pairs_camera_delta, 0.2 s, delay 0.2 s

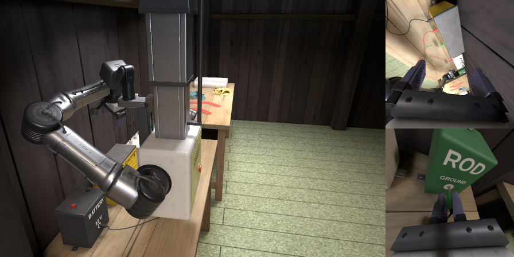R -233 60 1993, -82 19 54, 14 -84 52, 14. L -349 -54 1158, -19 69 70, -72 -58 38, 94. Base. Camera 887, 0 -92 -39

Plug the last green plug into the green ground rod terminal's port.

R: position x=-5 y=-1 z=+1 rotation rx=+0.1 ry=+0.0 rz=+0.1 grip=-14 | L: position x=+0 y=+0 z=+0 | base forward=+0 left=+0 turn_left=+0.0
